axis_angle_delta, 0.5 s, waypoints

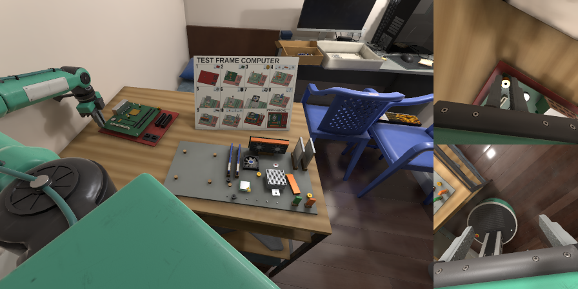R 442 -235 284, 0 0 -100, 0 -100 0, 110. L 272 835 44, 0 0 -100, 72 69 0, 13. Base. Head 40 47. Camera 114 53 578, 52 44 -73, 64 -77 0

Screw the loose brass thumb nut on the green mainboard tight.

right position: 0.0 0.0 0.0
left position: 0.1 0.0 0.0; rotation: 0.00 0.00 -1.00 60.4; gripper: 0.9
